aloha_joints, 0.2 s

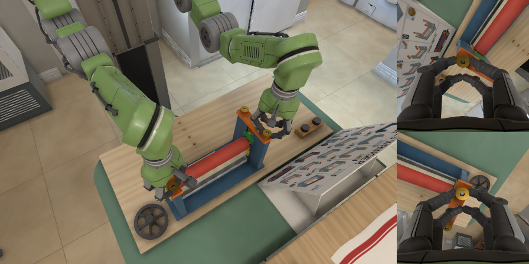R joints -6 21 69 15 131 132 -157, 613 -144 231, 0 0 -100, 41 -91 0, 19, tips 18 -18 146, 18 17 147, -18 5 143, -18 -7 143. L joints -2 30 33 56 104 165 139, 617 178 232, 0 0 -100, -85 -53 0, 19, tips 18 17 146, 18 -18 146, -18 -6 142, -18 6 142. Torso joints 838. Base. Camera 851 -181 800, -48 26 -83, 51 86 -3
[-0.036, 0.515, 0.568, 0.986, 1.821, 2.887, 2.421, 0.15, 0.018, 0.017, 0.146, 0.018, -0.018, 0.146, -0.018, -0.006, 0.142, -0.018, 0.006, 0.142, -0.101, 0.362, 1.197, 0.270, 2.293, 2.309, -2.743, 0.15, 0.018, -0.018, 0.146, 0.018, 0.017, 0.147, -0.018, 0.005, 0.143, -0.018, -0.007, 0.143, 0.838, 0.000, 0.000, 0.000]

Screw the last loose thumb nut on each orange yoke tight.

[-0.034, 0.526, 0.577, 0.955, 1.865, 2.841, 2.279, 0.03, 0.018, 0.009, 0.143, 0.018, -0.006, 0.141, -0.018, -0.006, 0.143, -0.018, 0.007, 0.142, -0.108, 0.361, 1.175, 0.308, 2.275, 2.337, -2.572, 0.03, 0.018, -0.013, 0.144, 0.018, 0.009, 0.144, -0.018, 0.008, 0.144, -0.018, -0.010, 0.144, 0.838, 0.000, 0.000, 0.000]
